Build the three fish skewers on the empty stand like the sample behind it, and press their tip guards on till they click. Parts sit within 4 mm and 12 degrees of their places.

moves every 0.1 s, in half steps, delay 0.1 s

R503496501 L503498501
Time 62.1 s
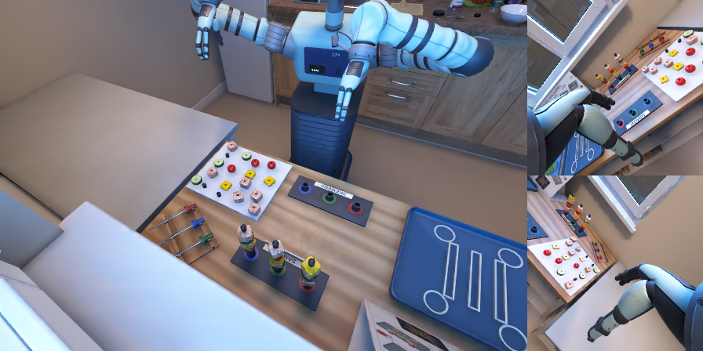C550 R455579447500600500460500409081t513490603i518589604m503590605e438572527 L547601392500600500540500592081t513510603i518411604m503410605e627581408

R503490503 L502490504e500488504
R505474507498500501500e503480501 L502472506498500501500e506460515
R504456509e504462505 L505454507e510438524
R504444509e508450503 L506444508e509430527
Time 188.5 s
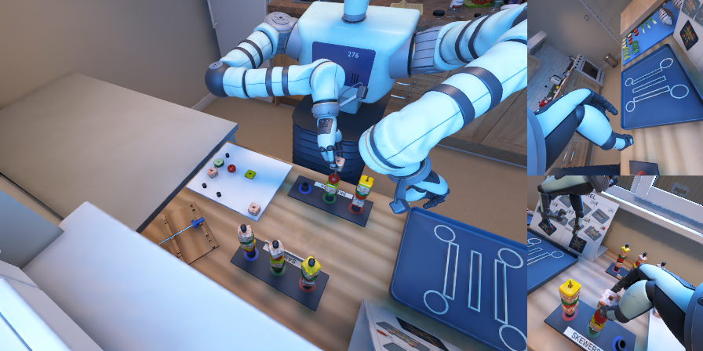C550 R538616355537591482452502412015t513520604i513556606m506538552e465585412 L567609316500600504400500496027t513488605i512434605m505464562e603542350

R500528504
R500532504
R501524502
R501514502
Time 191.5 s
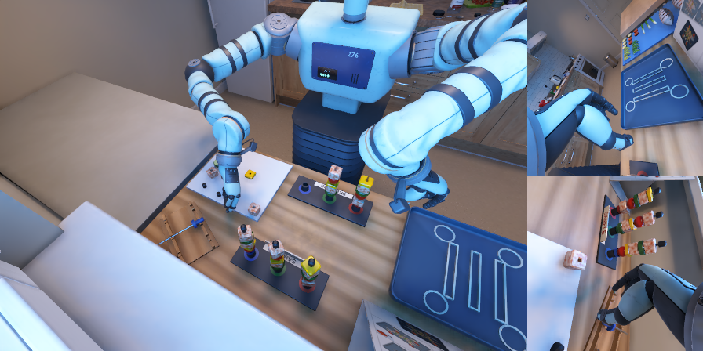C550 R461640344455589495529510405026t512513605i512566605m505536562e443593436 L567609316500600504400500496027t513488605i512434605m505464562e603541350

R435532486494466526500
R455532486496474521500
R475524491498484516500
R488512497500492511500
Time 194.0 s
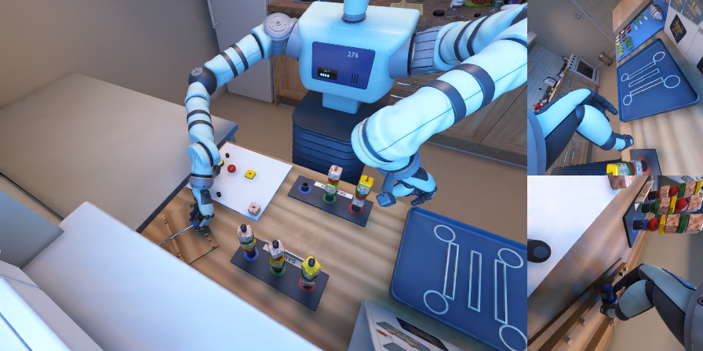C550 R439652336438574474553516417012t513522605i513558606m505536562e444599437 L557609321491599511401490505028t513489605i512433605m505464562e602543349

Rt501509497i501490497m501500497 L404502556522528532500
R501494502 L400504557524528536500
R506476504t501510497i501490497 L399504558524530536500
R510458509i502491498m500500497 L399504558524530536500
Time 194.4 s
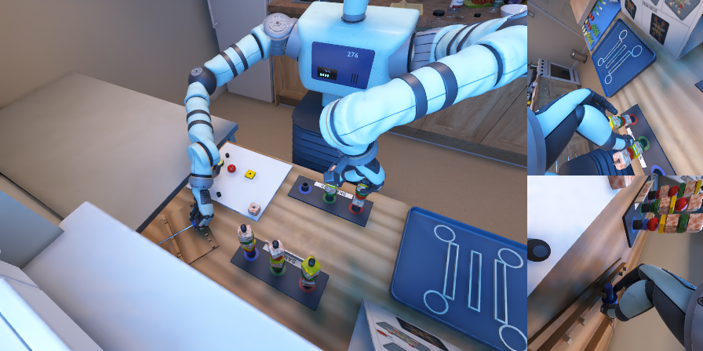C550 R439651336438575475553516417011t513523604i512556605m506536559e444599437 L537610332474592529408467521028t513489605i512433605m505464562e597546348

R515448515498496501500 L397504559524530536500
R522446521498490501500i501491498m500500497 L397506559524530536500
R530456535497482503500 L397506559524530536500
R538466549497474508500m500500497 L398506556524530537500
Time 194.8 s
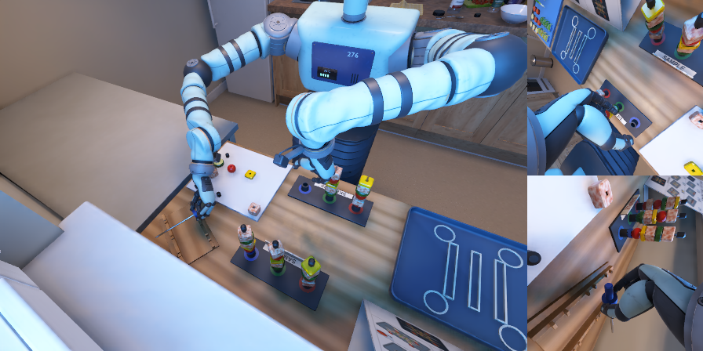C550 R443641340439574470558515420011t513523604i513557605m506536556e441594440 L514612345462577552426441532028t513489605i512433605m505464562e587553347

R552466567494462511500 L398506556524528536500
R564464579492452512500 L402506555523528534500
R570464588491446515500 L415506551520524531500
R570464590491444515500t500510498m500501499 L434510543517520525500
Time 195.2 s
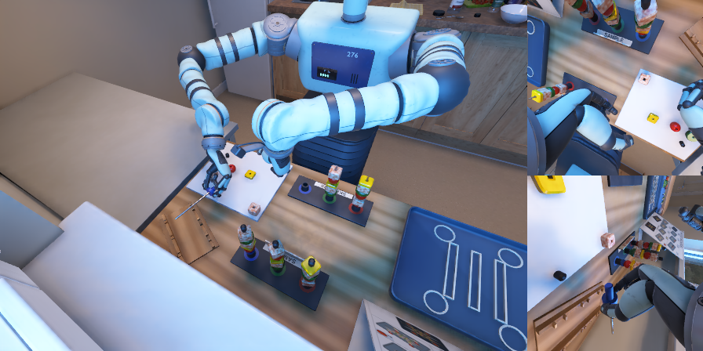C550 R456632357447565445581518444011t513523604i512557605m506536554e433588459 L489613359459554574453418533028t513489605i512433605m505464562e570566351

R570464590491446515500 L449516539515518524500
R569466586492448512500 L458522539514516522500
R558470571494454511500 L468528537513514521500
R544476553495464509500 L477530534511514517500
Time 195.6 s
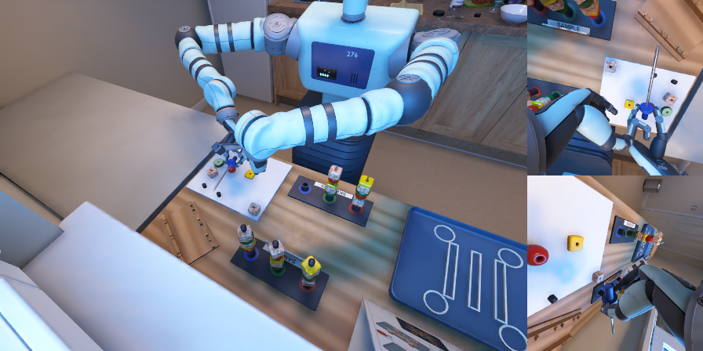C550 R469626373464557426593523472011t513523604i512557605m506537553e432581472 L480617367462541583469410530028t513489605i512433605m505464562e563572354

R531484532496476506500 L489522524507510512500
R519490518499488503500 L495512515503504507500
R510494509500494500500 L500504506502502504500
hold
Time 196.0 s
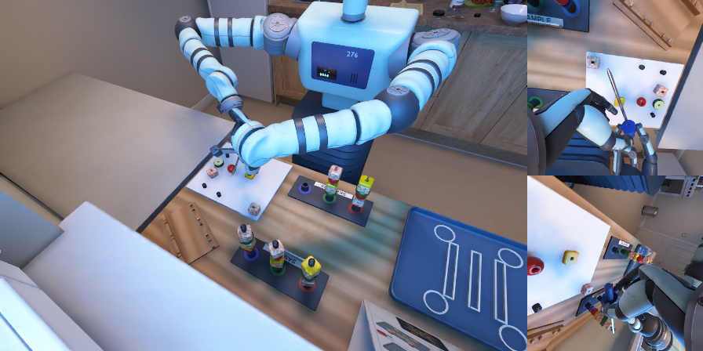C550 R475623379474554420596526487011t513523605i512557605m506537553e432576479 L476621371465533587478406527028t513489605i512433605m505464562e561579355

hold
hold
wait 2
R504498500 L506496500
hold
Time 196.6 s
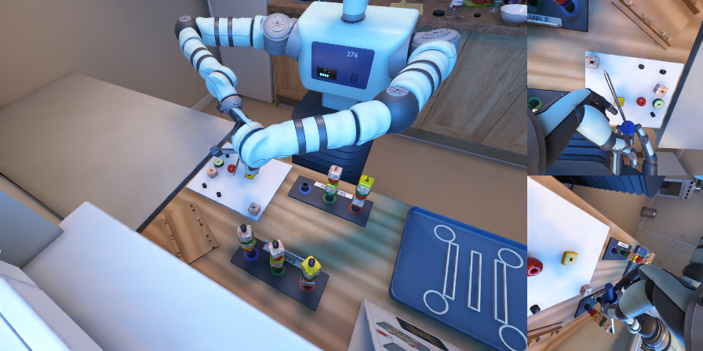C550 R475623379474554420596526487011t513523605i512557605m506537553e432576479 L477621371465533587478406527028t513489605i512433605m505464562e561579355

L507498501
hold
hold
L498504516504502500500t500498500i500502500
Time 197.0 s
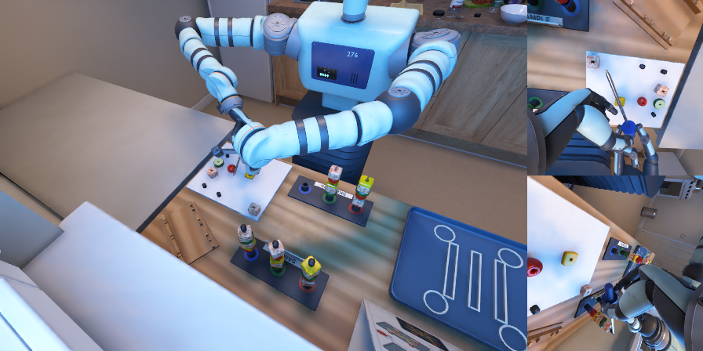C550 R475623379474554420596526487011t513523605i512557605m506537553e432576479 L477621371465533587478406527028t513489605i512433605m505464562e561579355

L491510530506504500500t500495500i500505500
L492508527504502500500t500495500
L497504519t500495500i500505500
L501500513t500496500i500505500
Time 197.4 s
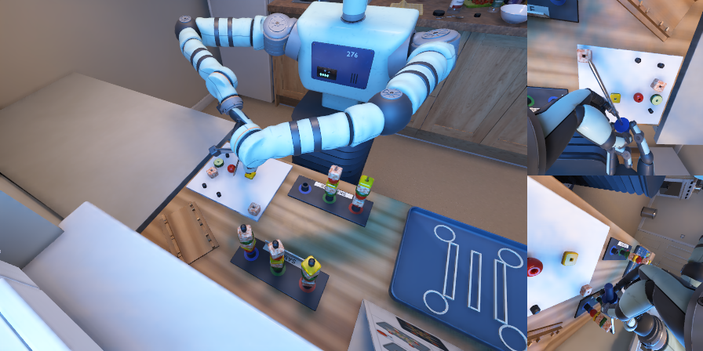C550 R475623379474554420596526487011t513523605i512557605m506537553e432576479 L475623376466530589479405524022t513485605i512437605m505464562e559581357

Lt500496500i500505500
Lt500496500i500505500
Lt500496500i500505500
Lt500495500i500505500
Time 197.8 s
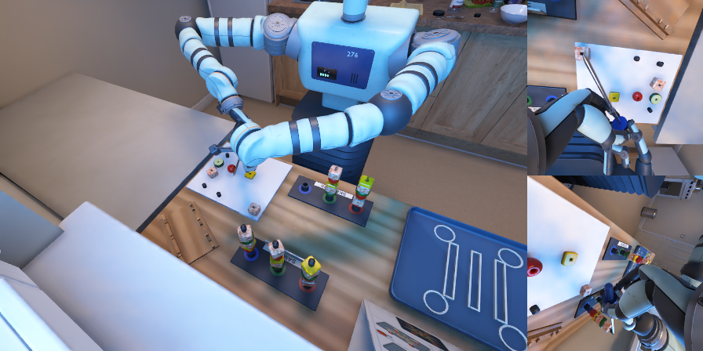C550 R475623379474554420596526487011t513523605i512557605m506537553e432576479 L475624377466530589479405524014t513480605i513442605m505464562e559581357

Lt500499500i500501500
Lt500496499i501505499m500500499
Lt500492498i501509498m500500497
Lt500490497i501510497
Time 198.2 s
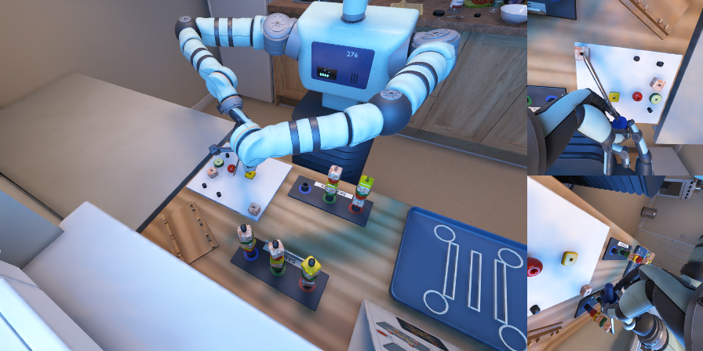C550 R475623379474554420596526487011t513523605i512557605m506537553e432576479 L475624377466530589479405524012t513479605i513444606m505464562e559581357

Lt500489498i501511497m500500497
Rt500507498i501492498 Lt501490498m500500497
Rt500502500i500497500
R505496502t500499500i500501500 Lm500500497
Rt500499500i500501500
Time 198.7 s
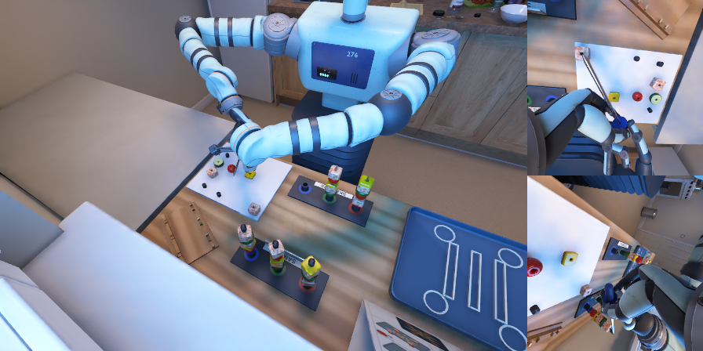C550 R475623379474554420596526487012t512523605i512557605m506537553e432576479 L475624377466530589479405524011t513478605i512445605m505464558e559581357

R503494503t500499500i500502500
Rt500498500i500503500 Lm500500498
R506496504t500494500i500506500m500500501
R507494506t500490500i500509500m500500505
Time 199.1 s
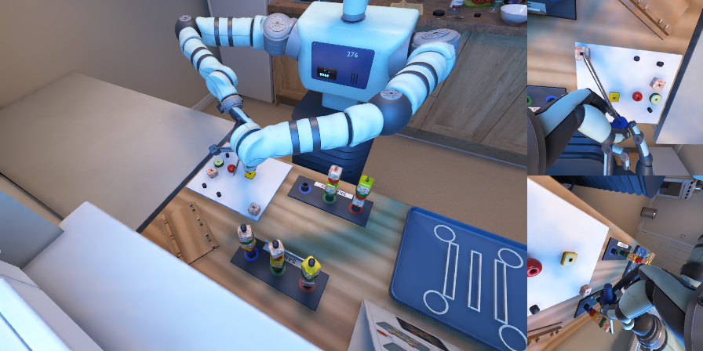C550 R475623379474554420596526487015t512521605i512560605m506537553e432575479 L475624377466530589479405524011t513478605i512445605m505464555e559581357

R506492508i500506500m500499506 L504496498m500499499
R508484518502502499500m500499506 L506492489494494496500
R510476528502506495500m500500505 L510488476483488492500
R505484526506516482500 L522486469474482485500
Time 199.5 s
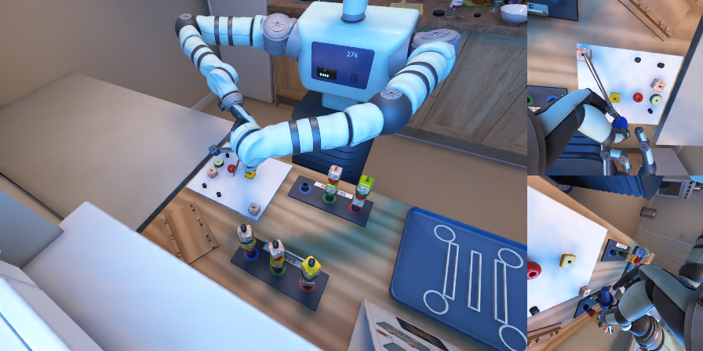C550 R476621382474554420596526486027t512512605i512567605m506536559e432574481 L475623375465532588477406525012t513478605i512445605m505463553e559580357

R499500518507526471500 L534486468465478480500
R493510509506530467500 L548494475464478476500
R489516505503530466500 L560504488465478474500
R488520503499528466500 L568510495467480473500
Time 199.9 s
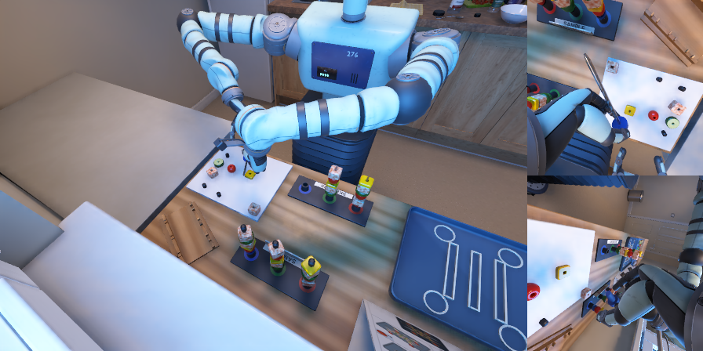C550 R475621386472563427595509471028t512511605i512567605m506537562e433573487 L481623369459557571459419541012t513478605i512445605m505463553e564570354

R488520503495530467500 L571510498467480473500
R488520503493532468500 L572510500465476474500e515464500
R488518503494532470500 L572512500463472474500e509466505
R487518501498534470500 L571514503459470476500e500468511
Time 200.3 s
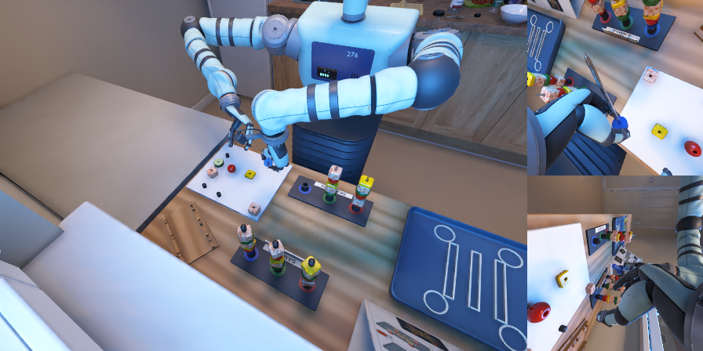C550 R471627387473569433583481447028t512511605i512567605m506537562e433584492 L498627367463582543434444550012t513478605i512445605m505463553e571559352

R485518500505536470500 L571512503457468479500
R487518499510538467500 L568514502453466481500
R487518499514538466500 L564520503449464482500
R487518499521536463500 L556526504447466483500
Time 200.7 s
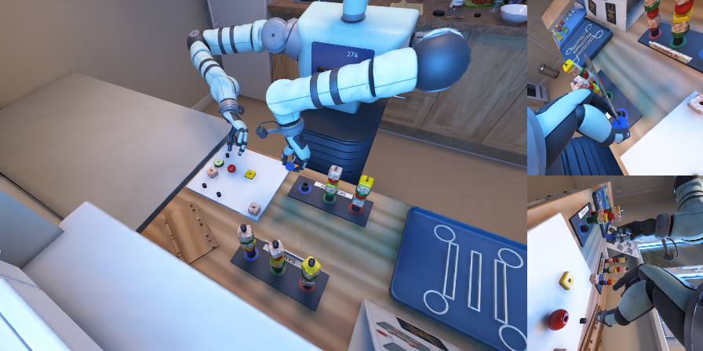C550 R467632387474579444559467426028t512511605i512567605m506537562e434595494 L513631366470595503415472545012t513478605i512445605m505463553e568553356

R487518499526536459500 L544532505450468484500
R485516500529534455500 L528532505460474487500
R484518498531532450500 L517528504469480489500
R486518497532532447500 L508520503482488493500
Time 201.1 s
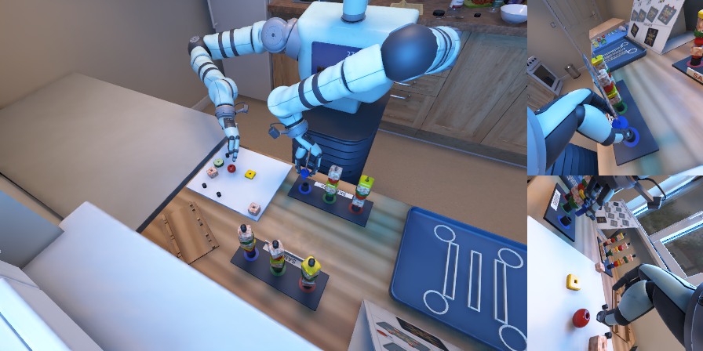C550 R464636387487593464530469410028t512511605i512567605m506537562e434596491 L521637365482593469406493532012t513478605i512445605m505463553e559554363

R486518497529532446500 L504512505491494495500
R488520498526532448500
R489520500523530451500
R494516500519524462500 L503496501500500500500
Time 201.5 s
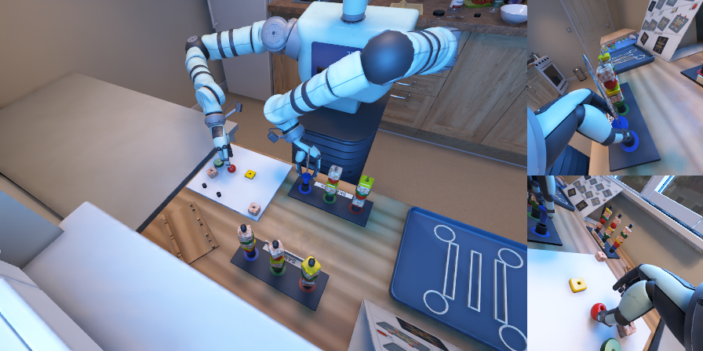C550 R462642387521597486497486401028t512511605i512567605m506537562e433595487 L522640365489591459404500527012t513478605i512445605m505463553e554557366

R498512501512518473500
R500506500506512484500
R501502502502506495500
R503500501502502499500
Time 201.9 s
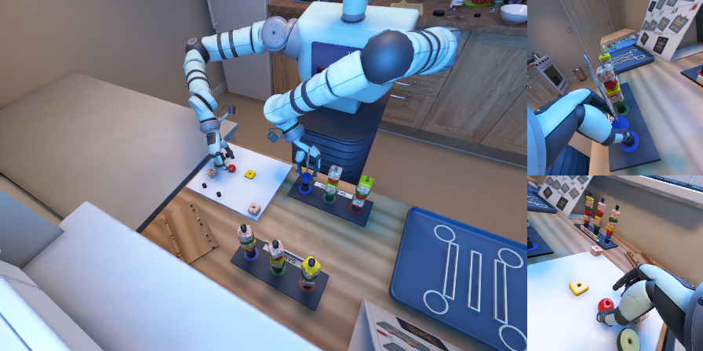C550 R461645387541591491480500402028t512511605i512567605m506537562e433596486 L522640365489591459404500527012t513478605i512445605m505463553e554557366

hold
R503496501500500500500
hold
L503498501
L503504501
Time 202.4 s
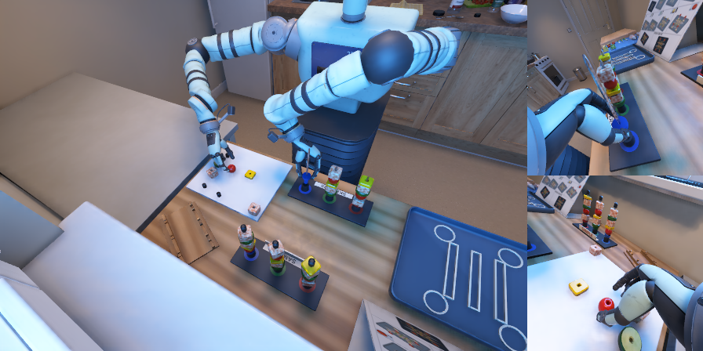C550 R461645387542591492480500402028t512511605i512567605m506537562e433596486 L522640365489591459404500527012t513478605i512445605m505463553e554557366

L503510501497500499500
L503516501
L503520501
L503522501
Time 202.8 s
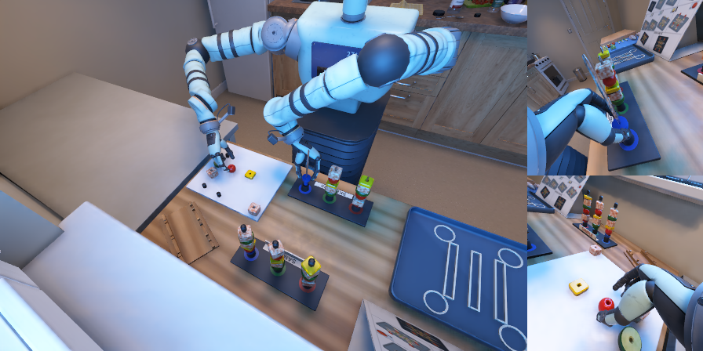C550 R461645387541591492480500402028t512511605i512567605m506537562e433596486 L522644366489590458404501527012t513478605i512445605m505463553e553560367

L503520501
L503514501
L503508501
hold
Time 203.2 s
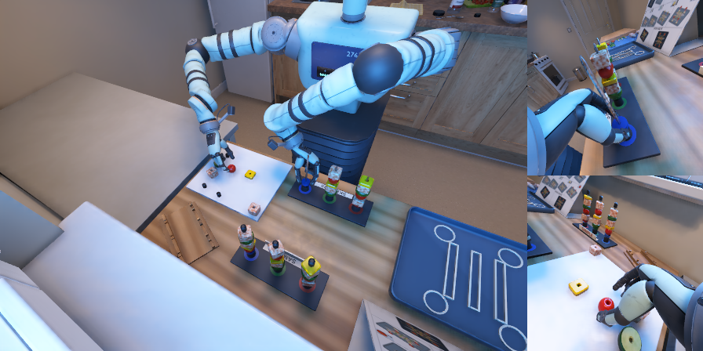C550 R461645387541591492480500402028t512511605i512567605m506537562e433596486 L521648366489590458404501527012t513478605i512445605m505463553e552563367

hold
R503514501t500503500i500497500 Lt499492498i501508498
R502530499498500501500t500506500i500495500 L503498503t500497499i501503499
R502526499i500495500 Lt500501500i500499500
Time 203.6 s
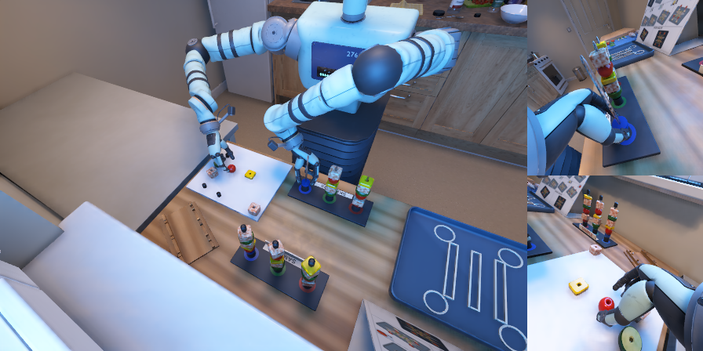C550 R461648387541591492480500402026t512512605i512566605m506537562e433598486 L521648366489590458404501527012t513479605i512445605m505463553e552563367

R504516500t500505500i500495500 L503498503t500501500
Rt500505500i500495500 L504498505t500502500i500498500
Rt500505500i500495500 Lt500502500i500498500
Rt500505500i500495500 L504496505t500505500i500494500m500500501
